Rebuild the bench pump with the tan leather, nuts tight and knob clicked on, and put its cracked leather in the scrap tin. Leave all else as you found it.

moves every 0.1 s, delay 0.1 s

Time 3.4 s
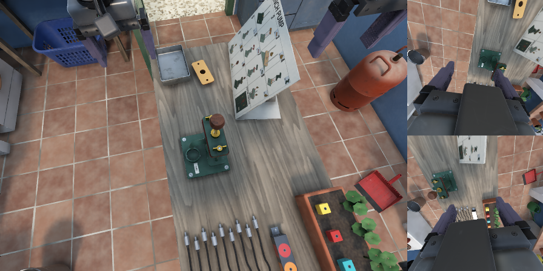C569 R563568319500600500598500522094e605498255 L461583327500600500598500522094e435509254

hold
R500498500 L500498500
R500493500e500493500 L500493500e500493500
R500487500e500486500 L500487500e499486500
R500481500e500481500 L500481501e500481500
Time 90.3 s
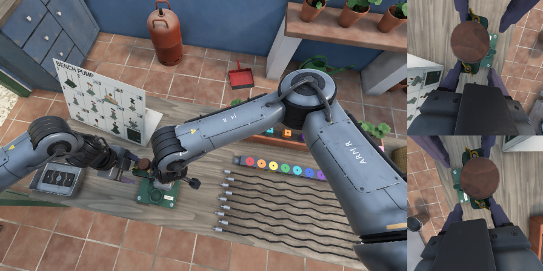C569 R469668276473596505518500598064e553583302 L444668280527596495482500402064e376584233

R509500485 L509500485
R505500482 L505501481
R502501478 L503502478
R500501475 L501502475
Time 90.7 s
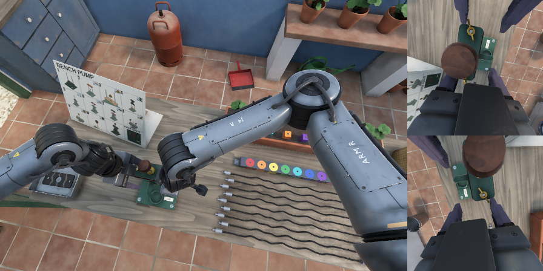C569 R472668272473596507519498598067e553585301 L447668277527596498483503401068e375585230

R499501473497499500507 L499503473497502500506
R498502472 L498503473
R497502471 L497504472
R497502471 L497504472
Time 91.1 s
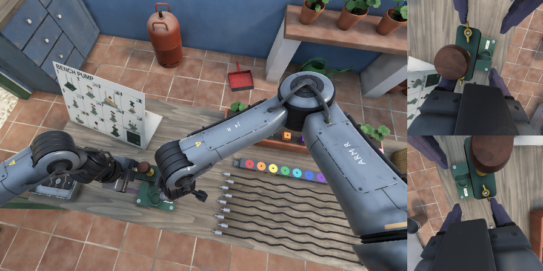C569 R472668271473596510520496598070e551585300 L447668275528596501483505402070e374585227

hold
hold
hold
hold
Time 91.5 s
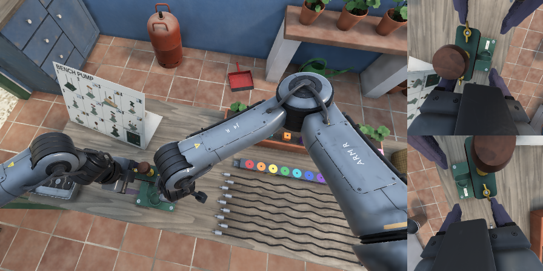C569 R472668271473596510520496598070e551586300 L447668275528596501483505402070e373585227

hold
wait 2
R499501484 L499504484
R501501495 L501504495
R502500502e512495503 L502502502
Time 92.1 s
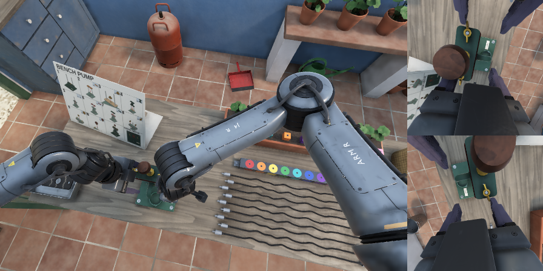C569 R472668272473596508519497598067e554585301 L448667276527596499483504402067e375585230

R502497507 L502499507
R500487507 L500489507498500500510e503491509
R498478505 L496479505e497482502
R503476499 L487479502e493477496
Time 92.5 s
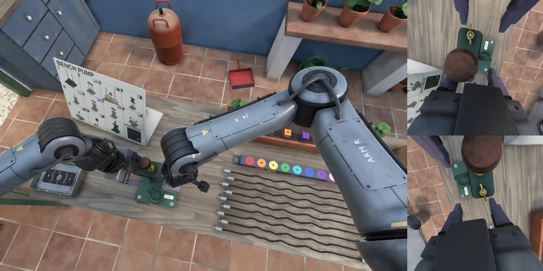C569 R473664275472596505518500598064e556580303 L448664279527596495482500402064e376582235

R512478493 L480483501e491478491
R519475491e510473504 L473482501500500500492e489478485
R522472491e512466504 L468479502e489479483
R519476492e511473501 L466479503e490480483
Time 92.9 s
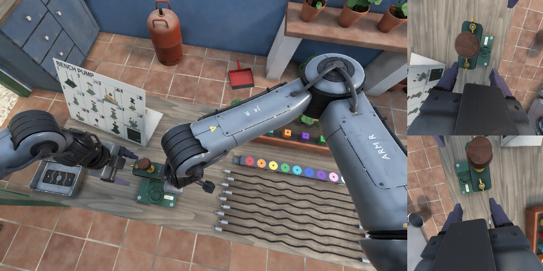C569 R479653272472596505518500598064e561570304 L438656280527596495482500402074e372572229

R514483494e508479501 L467480503e491478485
R507491497e502486499 L473483502e494479488
R502497500 L481488502
R501500499 L490494501
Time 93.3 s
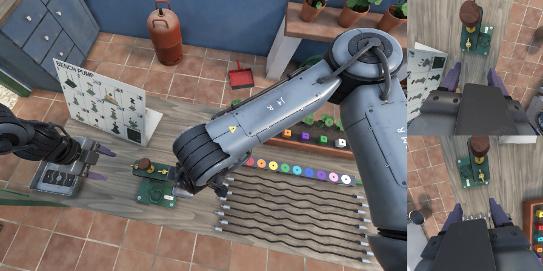C569 R484647270472596505518500598064e563564305 L425647281527596495482500402064e369564223

hold
L500500500
hold
hold
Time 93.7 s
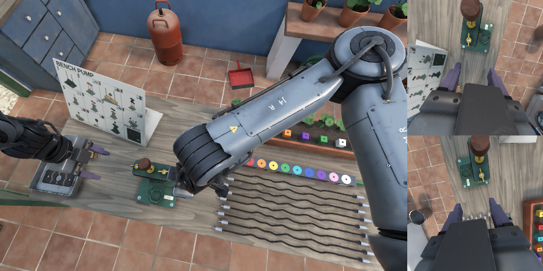C569 R484647270472596505518500598064e563564305 L424646281527596495482500402064e369564222

hold
hold
hold
hold
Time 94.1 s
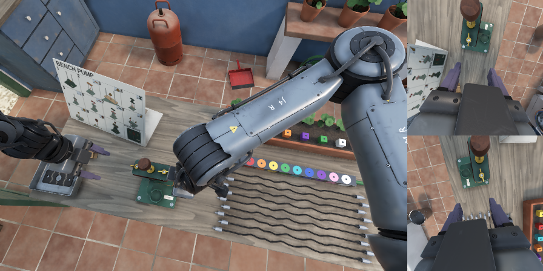C569 R484647270472596505518500598064e563564305 L424646281527596495482500402064e369564223

hold
